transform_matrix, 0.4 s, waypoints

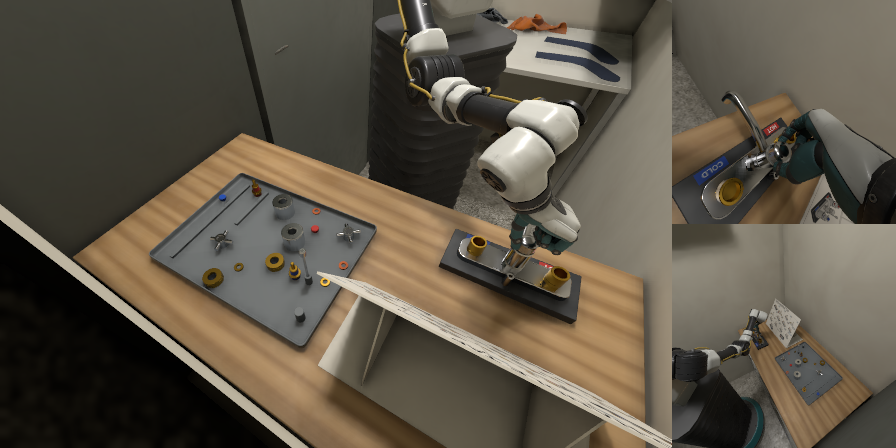R 609 -198 115, 0 1 -100, 45 89 1, 15, tips 11 26 125, 19 67 125, 6 45 69, -10 42 62, -22 41 56. Base. Camera 807 -639 589, -61 20 -76, 36 93 -4
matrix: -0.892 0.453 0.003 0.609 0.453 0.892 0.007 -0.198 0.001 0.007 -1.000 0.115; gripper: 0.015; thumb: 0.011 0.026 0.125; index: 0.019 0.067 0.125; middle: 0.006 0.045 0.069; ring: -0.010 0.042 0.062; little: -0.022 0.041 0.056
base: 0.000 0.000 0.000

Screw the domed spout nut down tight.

matrix: -0.891 0.454 0.002 0.609 0.454 0.891 0.005 -0.198 0.000 0.006 -1.000 0.115; gripper: 0.020; thumb: 0.018 0.022 0.124; index: 0.014 0.073 0.125; middle: 0.006 0.045 0.068; little: -0.021 0.041 0.055
